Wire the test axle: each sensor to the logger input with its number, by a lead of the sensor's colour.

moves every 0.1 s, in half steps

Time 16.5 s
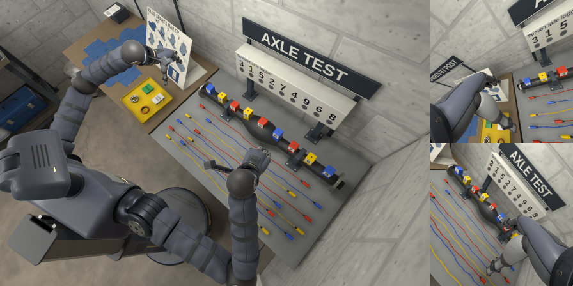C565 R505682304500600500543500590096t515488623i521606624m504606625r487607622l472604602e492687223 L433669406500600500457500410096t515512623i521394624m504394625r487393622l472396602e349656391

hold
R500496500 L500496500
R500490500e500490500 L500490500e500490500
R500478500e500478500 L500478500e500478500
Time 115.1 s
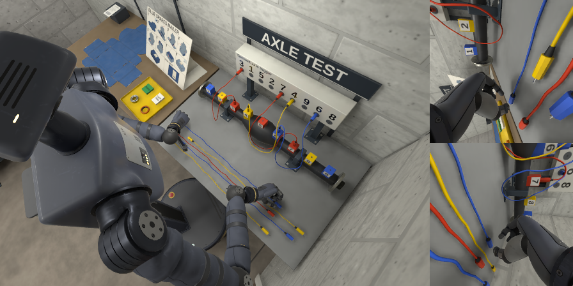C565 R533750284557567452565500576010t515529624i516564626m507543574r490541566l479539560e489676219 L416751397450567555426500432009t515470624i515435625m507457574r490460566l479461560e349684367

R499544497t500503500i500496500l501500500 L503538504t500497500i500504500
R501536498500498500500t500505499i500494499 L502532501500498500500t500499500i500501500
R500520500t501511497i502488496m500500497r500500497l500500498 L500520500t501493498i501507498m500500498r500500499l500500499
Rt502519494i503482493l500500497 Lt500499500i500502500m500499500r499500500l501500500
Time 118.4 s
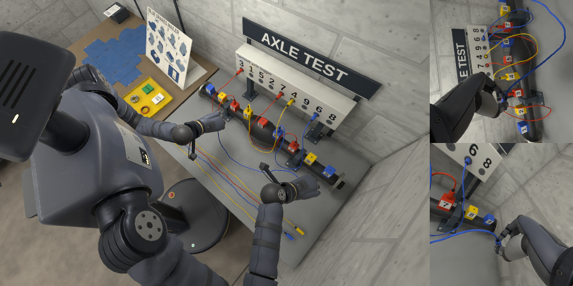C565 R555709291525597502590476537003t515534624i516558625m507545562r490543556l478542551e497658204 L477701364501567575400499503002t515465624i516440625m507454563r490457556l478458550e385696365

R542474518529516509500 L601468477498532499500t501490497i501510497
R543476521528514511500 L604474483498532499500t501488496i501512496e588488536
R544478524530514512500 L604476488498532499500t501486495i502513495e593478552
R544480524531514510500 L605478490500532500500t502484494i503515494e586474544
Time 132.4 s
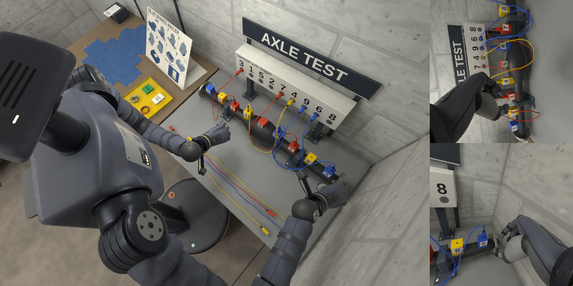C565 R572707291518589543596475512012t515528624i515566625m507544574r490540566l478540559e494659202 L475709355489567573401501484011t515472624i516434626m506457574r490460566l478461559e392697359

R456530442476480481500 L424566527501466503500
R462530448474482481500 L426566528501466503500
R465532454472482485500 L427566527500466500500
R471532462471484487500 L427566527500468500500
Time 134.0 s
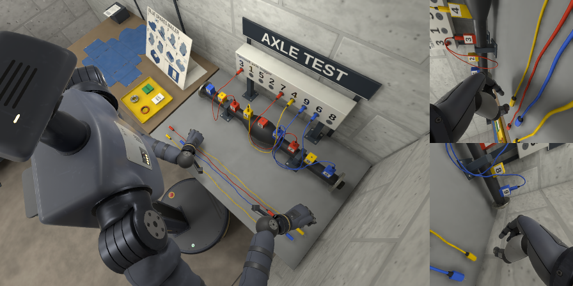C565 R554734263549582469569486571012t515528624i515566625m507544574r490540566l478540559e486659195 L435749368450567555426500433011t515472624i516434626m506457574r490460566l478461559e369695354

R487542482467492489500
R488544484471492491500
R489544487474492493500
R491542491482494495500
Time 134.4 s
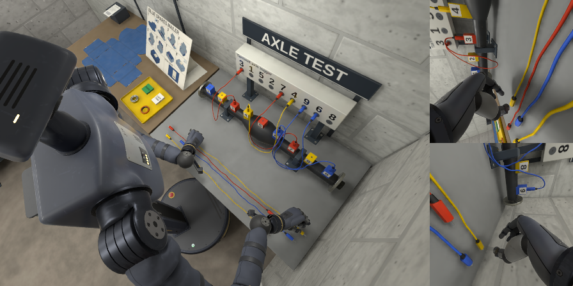C565 R552743259556570456564497577012t515528624i515566625m507544574r490540566l478540559e485665199 L435749368450567555426500433011t515472624i516434626m506457574r490460566l478461559e369695354

R496538495490498497500
R498524499
hold
R500500500
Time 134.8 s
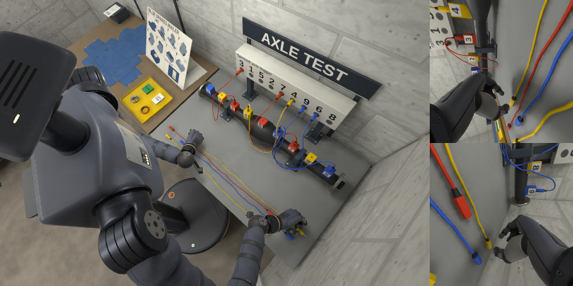C565 R552748258558567453563500578012t515528624i515566625m507544574r490540566l478540559e484668201 L435749368450567555426500433011t515472624i516434626m506457574r490460566l478461559e369695354

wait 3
L498498499
R499498497 L494496499
R498496495 L491496500
L494496499
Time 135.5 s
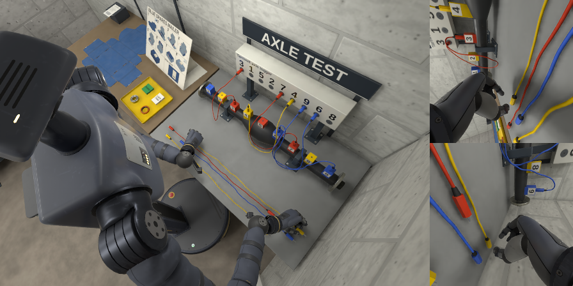C565 R551748257558567453563500578012t515528624i515566625m507544574r490540566l478540559e483668200 L434749368450567555426500433011t515472624i516434626m506457574r490460566l478461559e368694354

hold
hold
hold
R503512499 L499512502
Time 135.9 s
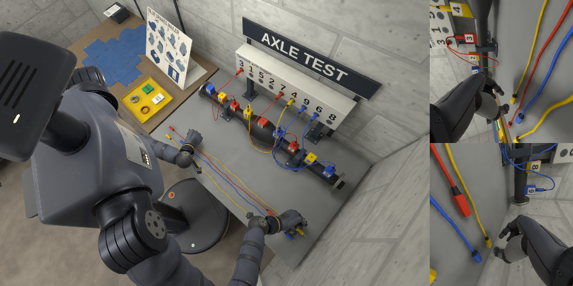C565 R551748257558567453563500578012t515528624i515566625m507544574r490540566l478540559e483667200 L434749368450567555426500433011t515472624i516434626m506457574r490460566l478461559e368694354

R504524497t500504500i500497500 L498522504t500496500i500504500
R504530497i500496500 L499528502t500497499i500504499l501500500
R504532497t500501500i500499500 L500530500t501490498i501510497m500500498r500500498l501500498
R502530501t501506499i501495499m500500499r500500499 L500526500t500499500i500502500m500500501r500500501l501500500
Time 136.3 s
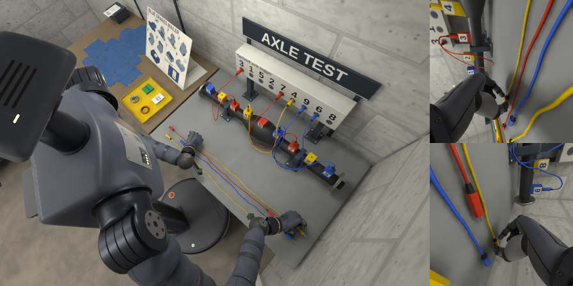C565 R552754257558567453563500578008t515531624i515563625m507544574r490540566l478540559e483671203 L434755368450567555426500433002t515466623i516441624m506457573r490460565l479460558e369695354

R500522500t500501500i500498500m499500500r500501500 L499518502t501494499i501507499m500500499r500500499l500500499
Rt501506498i501494498r500500499e504500505 L499510502t502488496i502513496m500500497r500500497l500500498
R498508499t502513496i502488496m500500497r500500497l501500498 L499506502t503483494i503516493r500500497
Rt502519493i503481493 Li503516493m500500497r500500497l501500498
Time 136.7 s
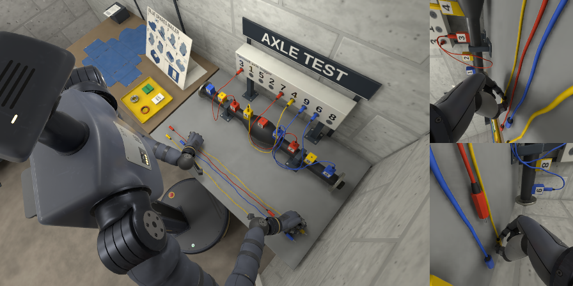C565 R553755257558567453563499578002t515536623i516560624m506544572r490540564l479540558e483671205 L434756369450567555426501433001t515465623i516441624m506456571r490460563l479460557e370695353

Rt502517494m500500497r500500497l501500497 Lt502484494i503517493m500500497r500500497l501499498
Ri503483494m500500497r500500497 Li503517494m500500497l501499498
Rm500500497l500500498 Lm500500497r500500497l500500498
Rm500500497r500500497l500500498 L498506499t503484495m500500497l500500498
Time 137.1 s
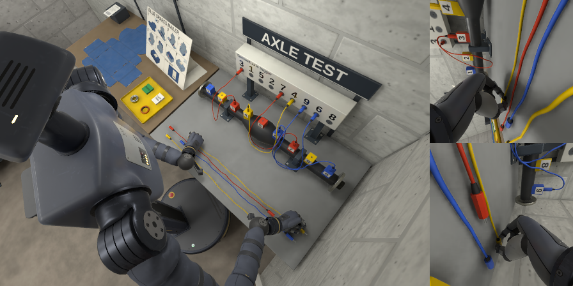C565 R553755257558567454563499578001t514536623i516560625m506544568r490540561l479540555e483671205 L434756369450567555426501433001t515465623i516442625m507456567r490460559l479460554e370695353

Rm500500497l500500498 Lm500500497r500499497l500500498
Rm500500497r500501497l500501498
R496498498 L498496499m500499498l500499498
R496480498m500500497l500501498 L498480499e494498511
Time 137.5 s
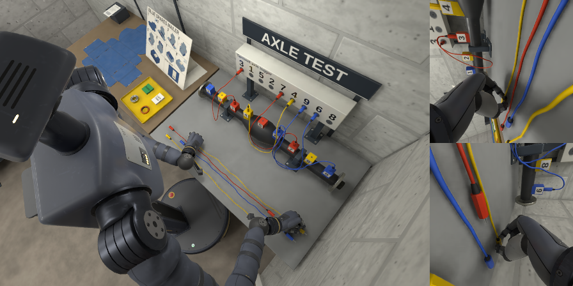C565 R552755257558567453563500578001t514536623i516559625m506544565r490541558l478541553e483671204 L434755368450567555426500433001t515465624i516442625m507456564r491459557l479459552e369695353

R496454503499498502500t503516494r499501498l500501498 L501458503498500499500m500499498r499499499
R494430511497494501500t502511497i502488496m500501498 L503436506498498495500t502489496i502511496l500499499
R483420527495490502500t502506499i501493498r500501499l500501499 L506426510495494488500t501494498i501506498r499499499e475492487
R475420548489482503500r500502499 L513420518493488478500r500498499e474492484
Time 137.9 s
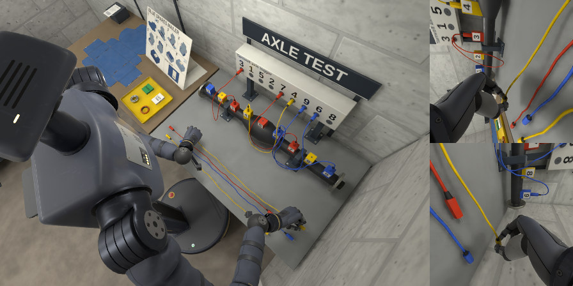C565 R550740261560566455559502581003t515535624i516560625m507545563r490542556l478542551e485665199 L435742370453572551428503430003t515466624i516442625m507455563r490458556l478458551e366694354

R466426563486476504500t501507498 L517424523492486473500t501491497i501508497
R463432573484472505500i501494498 L519434528493486471500t501493498i501506498
R460438579484470505500 L521444529493484471500
R458440579484468505500 L520448526491484470500
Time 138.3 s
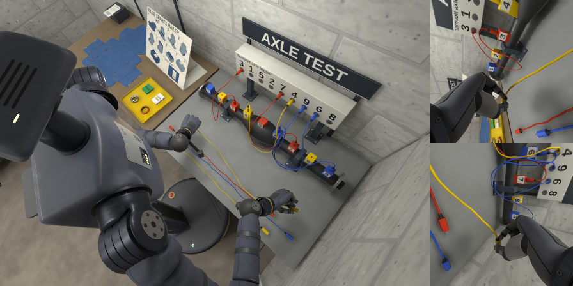C565 R542726277566564461540514591003t515535624i516560625m507545563r490543555l478542551e489662200 L440728375465583542439513422003t515466624i517442625m507455563r490457556l478458550e363693354

R458440579486468506500i501493498e531496528 L519450524491486470500
R458438579485468508500e536496535 L519452524491486470500
R460438579483468507500e536500542 L520454526491486470500
R459440580484468505500e534506550 L522456527491484470500
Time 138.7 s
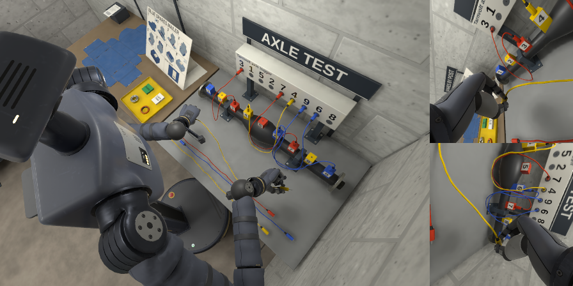C565 R533713294572563469517527595003t515535624i516560625m507545563r490543555l478542551e496661207 L445718380480592533451520415003t515466624i517442625m507455563r490457556l478458550e363693355

R461442581486470506500e535506557 L522460530493484471500
R463444582488470505500e537504563 L524462531494486469500
R467450587493468505500 L526464532492486468500
R472456591499468506500 L528468533491486470500
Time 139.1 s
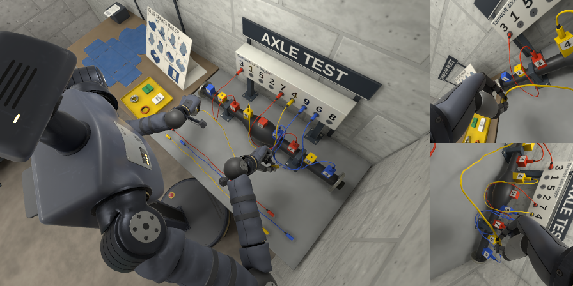C565 R526702313575563482494534594002t515535624i516560625m507545563r490543555l478542551e504662220 L451710387498597526466524409003t515466624i517442625m507455563r490457556l478458550e365693355

R480462596506470506500t500508498i501492498 L529472536491484470500
R486468599512470507500t500510497i501490497 L530474537491484470500e518504514
R488474598515468506500t501512496i502488496 L532476538491486470500e518502526
R490476599515468506500t501514495i502486495 L531480539491486470500e517502518
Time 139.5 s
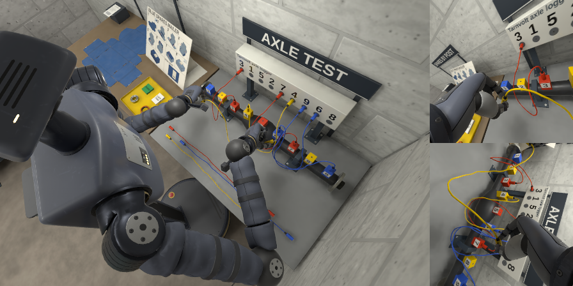C565 R523696334574567504471526592002t515536624i516560625m507545563r490543555l478542551e508662232 L458705394517596520481523405003t515466624i517442625m507455563r490457556l478458550e369694358

R489476601517468507500t502516494i503485494 L531482539491486470500
R489474601517468507500t502517493i503483493 L532482538492486468500
R490474599517468507500 L534482539492484468500e520504509
R490476599517470507500 L534484539491484470500e521502516
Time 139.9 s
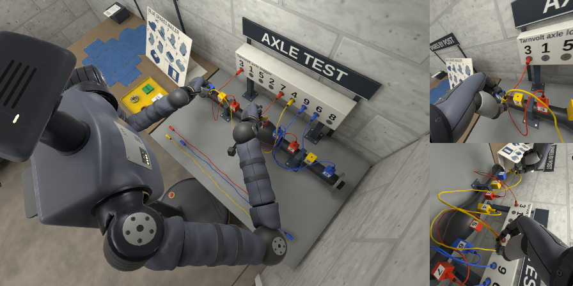C565 R520690357567569529450514585001t515536623i516559625m507545563r490543555l478542551e512660245 L466701402536592517497519402003t515466624i517442625m507455563r490457556l478458550e373695359

R494480601516470508500t502517494 L531490539491486470500e519502510
R495484602514468508500 L532496538491486470500e514502508
R502498598513470505500 L531510535491486470500e507500517
R514522593512472504500 L528522533493484471500e500498513
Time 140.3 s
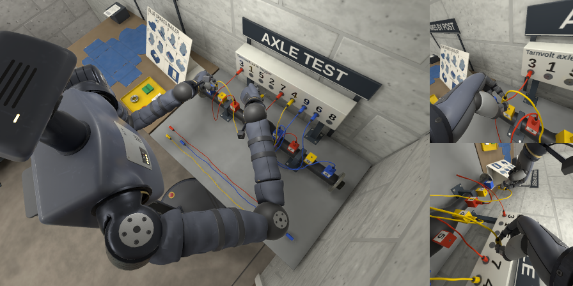C565 R519689379555568549432503573001t515536624i516559625m507545563r490543555l478542551e514655259 L473702410554583516511512401003t515466624i517442625m507455563r490457556l478458550e376695362

R524546579509478505500 L522542527494486474500e494500494
R532554555506486501500 L515556519493490478500e490500481
R529556536503492499500 L509558509495494484500t502492498i500508498e486500488
R523546521500494500500 L504548502498496490500t502490497i501510497e487498500
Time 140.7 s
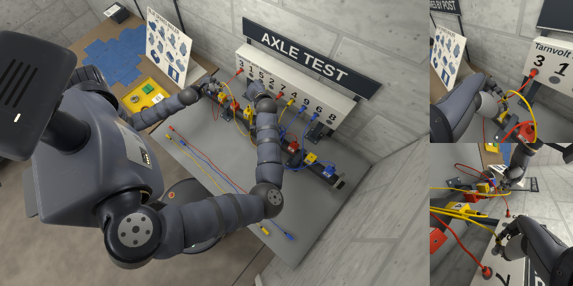C565 R525699391549567556425500566001t515536624i516559625m507545563r490543555l478542551e512654272 L477712414564575516519506402003t516466624i516442625m507455562r490457556l478458550e375695360

R512532511t502514495i502487495 L500532500500496496500t502492498i501508497e493498501
Rt502508498i501492498 Lt500492498i501507498
Rt501506498i500494498 Li501507498
R501500498
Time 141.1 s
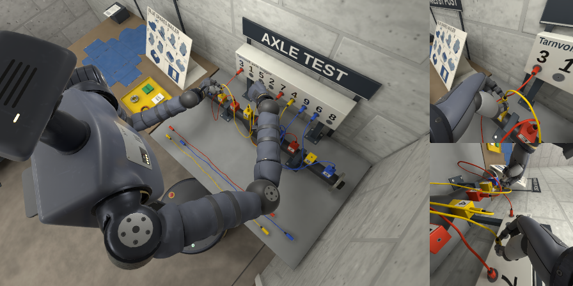C565 R526702392548567556424500565003t515535624i516560625m507545563r490543555l478542551e510655274 L477715414565574517520505402003t515466624i516441625m507455562r490457556l478458550e374695360

Rt501507498
hold
L500500500
hold
R504498502498502504500 L498500499499500497500
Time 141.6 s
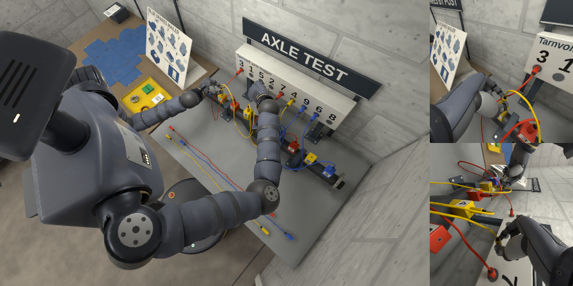C565 R526702392548567556424500565003t515535624i516560625m507545563r490543555l478542551e510655274 L477715414565574517520505402003t515466624i516441625m507455562r490457556l478458550e374695360

R510494507494506508500 L496502500500500496500
R510494510492506507500 L494504499502500496500
R507496508 L495506502
R504500505 L499506502
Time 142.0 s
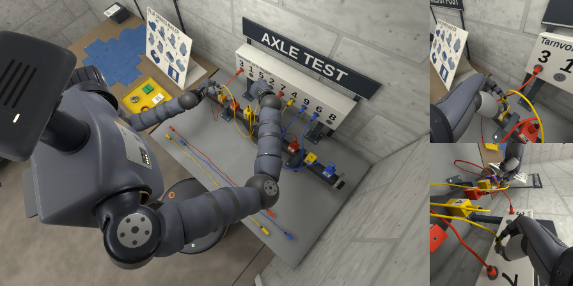C565 R528702394547571552426500568003t515535624i516560625m507545563r490543555l478542551e510653278 L476716414566573518520506402003t515466624i516441625m507455562r490457556l478458550e372695359

R504500505 L500506500
R505500503 L501506498
R505500503 L501508498
R503500504 L500506500
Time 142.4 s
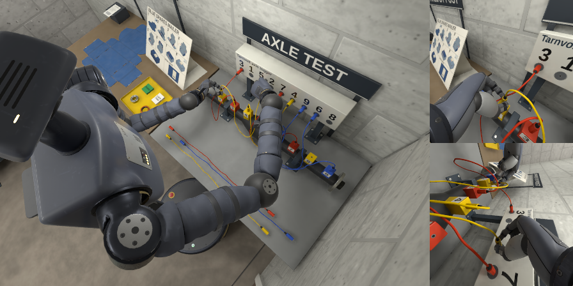C565 R529702394547571552426500567003t515535624i516559625m507545563r490543555l478542551e510653279 L476717414566573518520506402003t515466624i516441625m507455562r490457556l478458550e372695359

hold
hold
R504500502499500502500
Lt501491498i502509497
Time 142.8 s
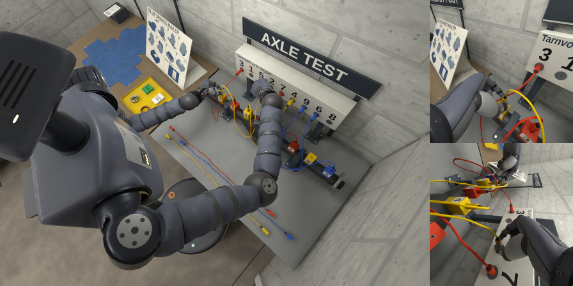C565 R529702395547572552426499567003t516535624i516559625m507545563r490543555l478542551e509653279 L476717414566573518520506402003t515466624i516441625m507455562r490457556l478458550e372695359

R502500501t500509497i501493498 Lt501489497i502511496
Rt500511496i501491497 Lt500491497i501509497
R504502502t500515495i502487496 L500504500
R506502506t500508498i501492498 L502508501t500490497i501510497
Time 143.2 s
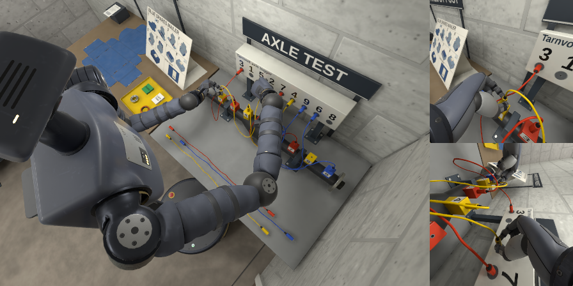C565 R529702395547572552426499567002t515536624i516560625m507545563r490543555l478542551e509653279 L476718414566573518520506402002t515466624i516442625m507455562r490457556l478458550e372695359

R510502510t500509497i501491497 L502514501t501487496i502513496
R512502511501502498500t500511496i502489496 L501516503497500501500t501485495i503515495
R512502511t500513495i503486495 L503516504t501483494i503517493
R509502509t500516494i503485494 Lt501480493i503519492
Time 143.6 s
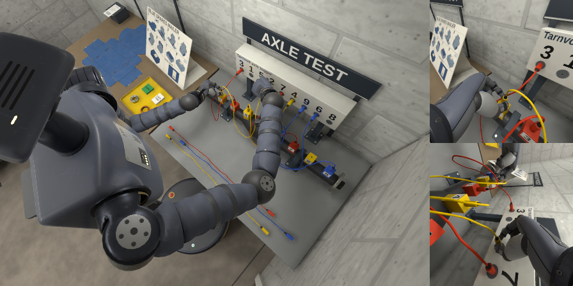C565 R530702396548571552427500568001t517536623i517559625m507545563r490543555l478542551e508653281 L476719414567573517520505402002t516466624i516443625m507455562r490457556l478458550e372695359

Rt500517493i503483493 Lt501478492i503521491
Rt499519493i502480492
hold
Ri503481492
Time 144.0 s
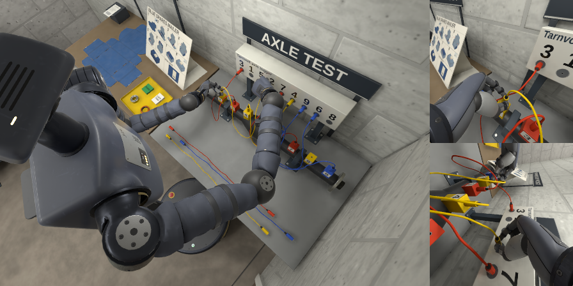C565 R530702396548571552426500568001t516536623i516559625m507545563r490543555l478542551e508653282 L476719414566573517520505402001t517465624i521443625m507455562r490457556l478458550e372695359

hold
hold
hold
R509500505t501525489i505475489 L501500503500500500500t501481493i499520491m500500501r500500501l500500501
R512498504t501526488i505474488 L501494503t500490496i498511495m500501505r500502504l501502503
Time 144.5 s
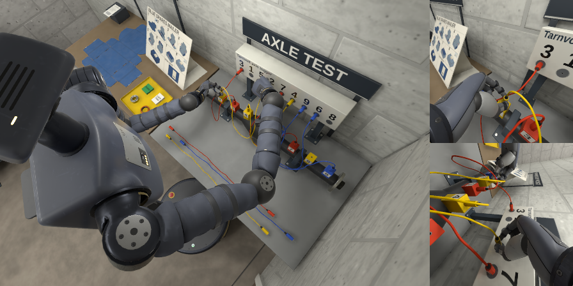C565 R530702396547571552426500568001t516536623i516559624m507545563r490543555l478542551e508653282 L475719414566573517520504402001t516466624i521443625m507455563r490457556l478458551e372695359

R514498508t501527488i505473487 L505488503t499501499i495498499m500501506r500502507l501503505
R517500511 L508484502500502500500t499504500i495494500m500502508r500502508l501502507
R518500512 L509482500501502503500t500504501i497493501m499501507
R520500513503502499500 L509488500i498495501r500501503l500500503
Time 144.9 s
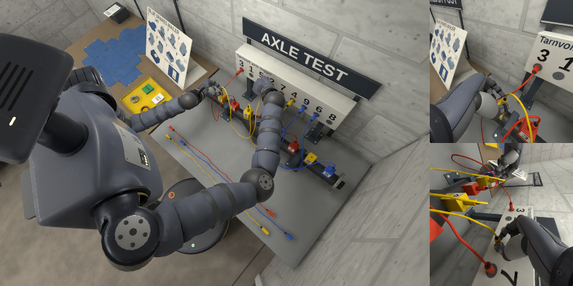C565 R531701396547572552426500568000t517537623i517559625m507545563r490543555l478542551e508653283 L476716413566573517519505402008t515470624i515436626m506457573r490459565l479461558e373695359

L508494502i499499500r500500502l500500502
L506500506499500502500m500499501r500500501
Lt500499500i500501500
Rt502526488
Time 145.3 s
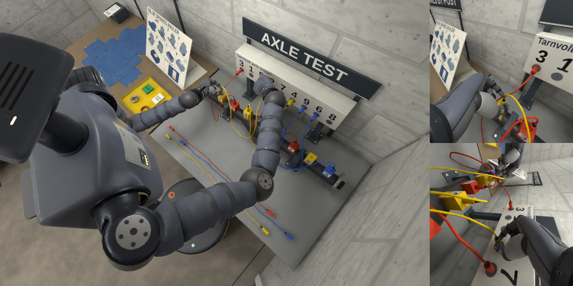C565 R532701397547571552427499568000t517537623i517559625m507545563r490543555l478542551e508653283 L477715413565574517519505402009t515470625i515436626m506456574r490460566l479461560e374695360

L504504502
hold
R509502505t501522491i503478490 L505502503t500494500i501506500
R500500500500500500500t500518493i502481492 L507500504
R498500499t500509497i501490497 L507498504t500494500i501507500
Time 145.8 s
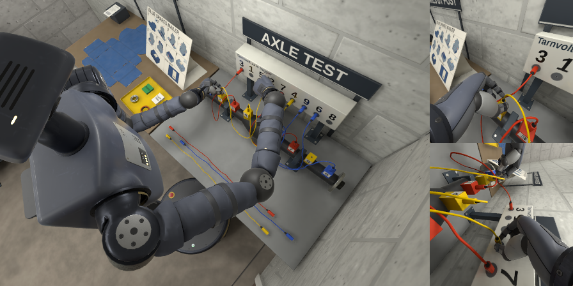C565 R531702397547571552426499568001t516536623i516559625m507545563r490543555l478542551e508653282 L477715414565574517519505402002t515466625i516440626m506456574r490460566l479461560e374695360

R498500499t501500500i501500500 L504500500t500495500i500507500
Rt501499500i501502500 Lt500495500i500507500
Rt501498500i501503500 Lt500499500i501506499
Rt501497500i501503500 Lt500493498i501509498l500500499
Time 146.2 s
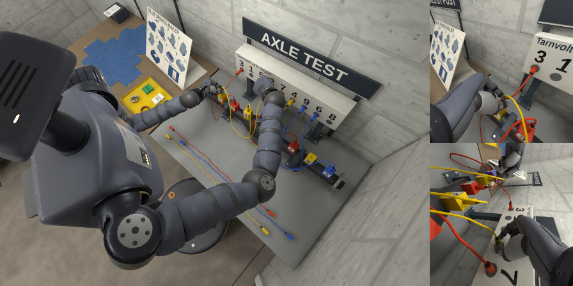C565 R531701397547571552427499568005t517534624i517562625m507545563r490543555l478542551e508653282 L478715414565574517519505402000t515463625i516445627m506456574r490460566l479461560e375695359

R500500500 Lt501488496i502513496m500500497r500500497l500500497
Rt500498500i499500500m500500501 Ll501500497
Rt499497500i499500500m500499505r500499502l500500503 Lm500500497r500500497
Rt498497500i498501500m500499506r500498506l501498505 L497504501t501488496i502511496m500500497r500500497l501499498
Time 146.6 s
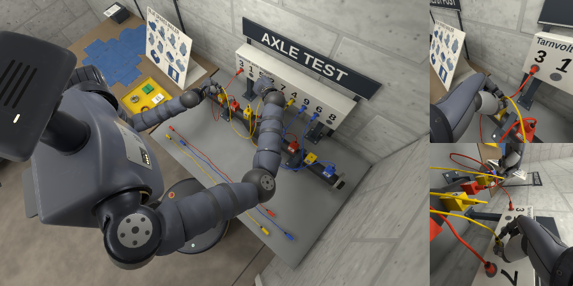C565 R531701397547571552427499568008t517531624i516563625m507545564r490543556l478542552e508653282 L478715414565574517519505402000t515462625i516448626m506456571r490460563l479461557e375695359

Ri499502500m500500505r500498504l501497506 L494510503499500502500m500500497l500500498
Rt499498500m500501504r500499506l500499503 L494516503t501487496i502511496m500500497r500500497l500500498e494498506
Rm500500502r500499505l500500502 L495524502498500504500t500486496i502512496m500500497r500500497l500500498e495498504
Rm500500502l500500502 L497530501i502512495m500500497l500499498e497500501
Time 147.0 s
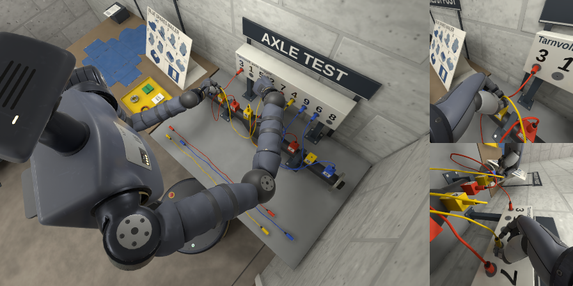C565 R531701396547571552427499568012t516528624i515566625m507545570r490540564l478540557e508653282 L477716414565574516519505402000t517461625i517450625m506456567r490460560l479460554e374695360

R503502504m500500502r500500502 L497538501497498505500m500500497r500499497l500499498e501500498
Rr500500501 L496546500494498506500t498487495m500500497l500499498e502502496
Rm500500502l501500501 L496550500494500508500m500499498
L493552496m500499498r499499499l500499499
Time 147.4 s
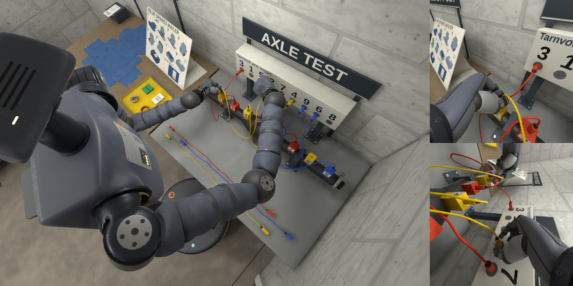C565 R531701396547571552427499568012t516528624i515566625m507544572r490540566l478540559e508653282 L478718415565574516519505402000t520459624i518451625m506456564r490459557l478459552e374695361

Rl501499501 L491560495493498510500
Rm499499501 L489564494
Lr500498499
hold
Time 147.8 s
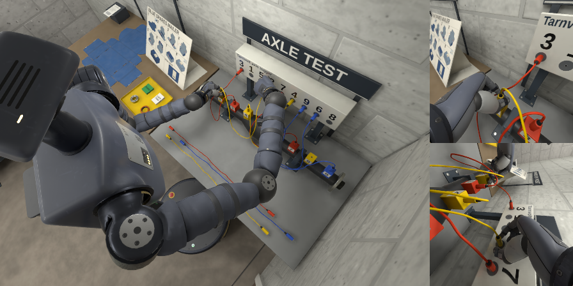C565 R532702397547571552427499568012t515528624i515566625m506544574r490540566l479539560e508653282 L478724415563576515520503402000t523458624i518448626m506455562r490458556l478458551e375696360

Rm500500501 L485518494498500504500
hold
hold
hold
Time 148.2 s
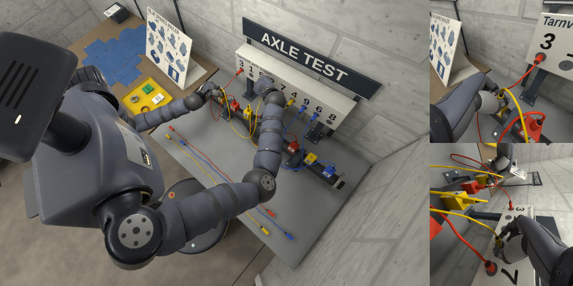C565 R532702397547571552427499568012t515528624i516566625m506544574r490540566l479539560e508653282 L478724415563576515519503402000t523458624i518447626m506455562r490457556l478458551e375696360

R495498502
R493498501
hold
hold
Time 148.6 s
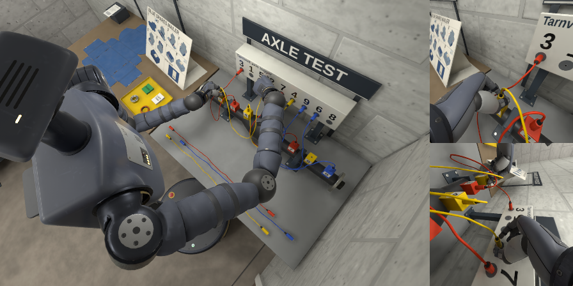C565 R531702397547571552427499568012t515528624i516566625m506544574r490540566l479539560e508653282 L478724415563576515519503402000t523458624i518447626m506455562r490457556l478458551e375696360

hold
R490484493500502500500 L493504496499500502500t493492497i501512496m500500501r500501501
R482466483500504500500 L499492497500500500500t493501499i500502498m500501505r500502503l501501503
R472450471500506500500 L501490498t492511500i498492499m500501506r500502508l501502507
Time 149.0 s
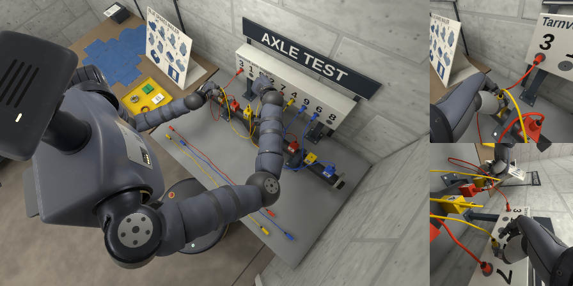C565 R529697395548571551428499569012t515528624i516566625m506544574r490540566l479539560e510652279 L479723415562577515519503402000t520460624i517447625m506456566r490458558l479459553e376696360

R465442459500510500500 Lt493513501i498488500m500502508r500501505l500502505
R462448436500516500500 Lt496512501i498486500m500500505
R462462418500524500500 Lt499506500i499493500m500499504r500500502l500500502
R469488406500530500500 Lt500502500m500500502
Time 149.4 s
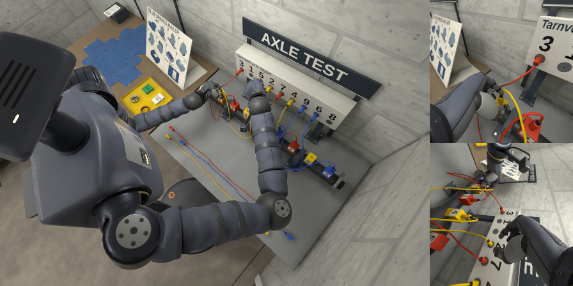C565 R521687380555571544438500578012t515528624i516566625m506544574r490540566l479539560e516650265 L478723414563576515519503402013t515473624i515434625m506456573r490459563l478461558e376696360

R478508402500534500500 L498496499m500500502r500500502
R483522400500534500500 L490482497r500500502l501500501
R484526398501536498500 L482464495501502503500t500499500
R484528398499536497500 L480440494502504505500r500501501e488494518
